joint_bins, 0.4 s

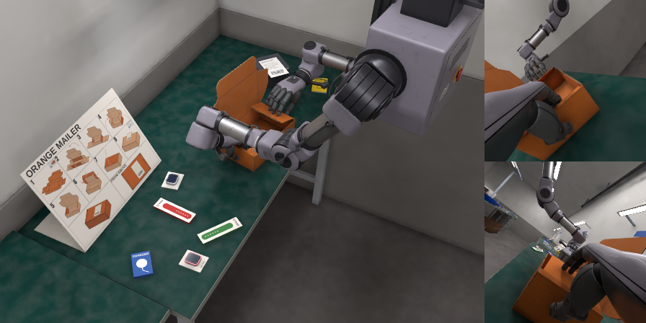R joints 15 15 69 91 -90 -95, 452 -155 858, 5 64 -77, 6 77 64, 64, tips 15 8 124, 24 85 125, 5 89 126, -14 86 122, -36 85 109. L joints 26 -6 60 43 -94 -99, 480 73 815, -4 -20 -98, 21 96 -21, 4, tips 16 -40 123, 22 -59 124, 5 -57 124, -12 -56 122, -30 -55 109. Torso joints 551. Base. Camera -282 1145 2112, 40 -58 -71, -82 -57 0

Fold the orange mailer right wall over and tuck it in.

125 120 137 96 133 136 164 128 128 128 128 128 128 128 126 128 128 128 128 128 128 128 128 128 128 128 128 128 0 128 128 128 128 128 128 128 128 128 128 128 128 128 128 128 128 128 128 128
